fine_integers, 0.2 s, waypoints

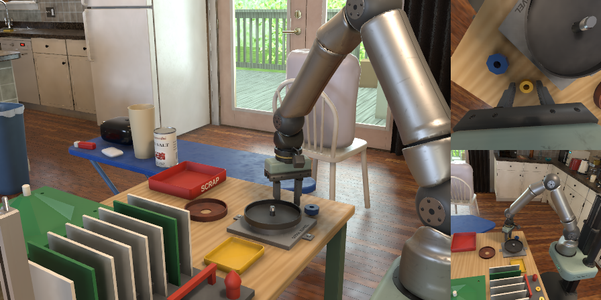R 447 -189 15, 0 0 -100, 66 75 0, 43. Base. Camera -58 817 533, 54 -78 -32, -83 -56 -2
44741,-18859,1478,11037,29389,-31,4339,0,0,0

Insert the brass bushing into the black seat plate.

44735,-18858,1495,10944,29422,-31,0,0,-5,-1
